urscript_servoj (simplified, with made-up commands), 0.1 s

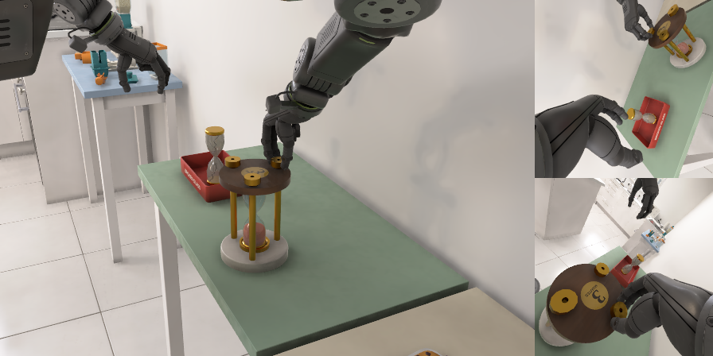R joints 85 43 -118 97 103 -26 -33, 485 -113 174, 0 -2 -100, 27 96 -2, 19, tips 13 23 104, 20 55 106, 5 54 105, -8 34 49, -18 33 44. L joints 68 69 -93 133 30 -55 36, 437 208 245, 20 24 -95, -77 64 0, 50, tips 13 -7 105, 20 -71 106, 5 -70 105, -8 -34 56, -18 -32 50. Torso joints 931. Base. Camera -128 -685 533, 65 63 -42, 70 -71 1
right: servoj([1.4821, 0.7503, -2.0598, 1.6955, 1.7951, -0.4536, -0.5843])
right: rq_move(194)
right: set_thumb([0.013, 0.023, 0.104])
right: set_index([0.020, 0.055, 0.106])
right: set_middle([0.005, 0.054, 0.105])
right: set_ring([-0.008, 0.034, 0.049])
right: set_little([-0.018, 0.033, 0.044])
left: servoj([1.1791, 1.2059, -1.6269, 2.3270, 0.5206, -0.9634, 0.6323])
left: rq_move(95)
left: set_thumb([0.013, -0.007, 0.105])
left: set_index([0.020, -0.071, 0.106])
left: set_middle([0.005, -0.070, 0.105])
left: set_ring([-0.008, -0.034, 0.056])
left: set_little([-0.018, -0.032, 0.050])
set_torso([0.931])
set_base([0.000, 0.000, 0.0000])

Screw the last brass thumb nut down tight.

right: servoj([1.4733, 0.7924, -2.0672, 1.8239, 1.0917, -0.4195, 0.3559])
right: rq_move(241)
right: set_thumb([0.015, 0.039, 0.099])
right: set_index([0.019, 0.047, 0.103])
right: set_middle([0.005, 0.046, 0.102])
right: set_little([-0.017, 0.033, 0.044])
left: servoj([1.1793, 1.2030, -1.6268, 2.3262, 0.5204, -0.9661, 0.6330])
left: set_thumb([0.013, -0.008, 0.105])
left: set_index([0.020, -0.070, 0.105])
set_base([0.000, 0.000, -0.0005])
